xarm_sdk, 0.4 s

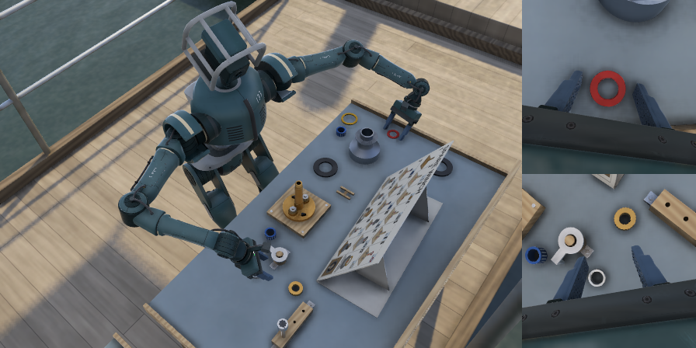R 518 -290 118, 25 43 -87, 86 -51 0, 61. L 391 537 16, -5 -54 -84, -100 9 1, 72. Base. Camera 1083 -711 1458, -50 39 -78, 67 74 -7
right.set_servo_cartesian([517.6, -289.6, 118.4, -179.8, -29.7, 59.0])
right.set_gripper_position(475)
left.set_servo_cartesian([390.7, 537.5, 15.9, 179.6, -32.9, -94.8])
left.set_gripper_position(554)
base.move(0.0, 0.0, 0.0)

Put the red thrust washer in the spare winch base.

right.set_servo_cartesian([517.4, -289.2, 118.4, -179.8, -29.7, 59.0])
left.set_servo_cartesian([390.9, 537.6, 15.5, 179.7, -32.9, -94.8])
left.set_gripper_position(306)
base.move(-0.2, 0.1, 0.0)
